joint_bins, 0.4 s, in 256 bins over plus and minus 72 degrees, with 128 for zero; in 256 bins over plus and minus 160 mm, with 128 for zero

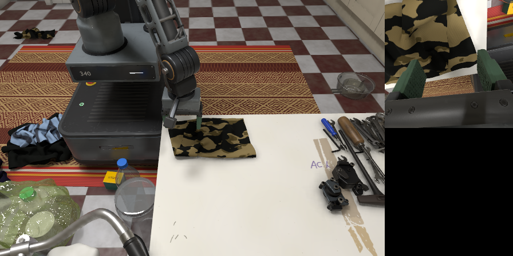R joints -40 38 109 0 33 44, 390 281 461, 0 0 -100, -7 -100 0, 79. Torso joints 121. Camera 909 313 983, -69 -1 -73, 0 100 -1

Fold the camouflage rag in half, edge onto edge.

130 135 124 128 125 130 71 128
